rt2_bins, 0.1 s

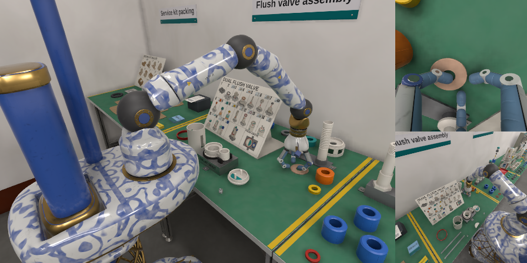R 596 -143 2, -1 0 -100, -10 100 0, 34, tips 0 -25 133, 21 12 132, -21 13 132. Base. Camera -153 -575 593, 51 74 -45, 80 -60 -8

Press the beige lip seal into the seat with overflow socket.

0 128 128 127 128 128 128 194 128 128 128 128 128 128 128 128 128 128 128 128
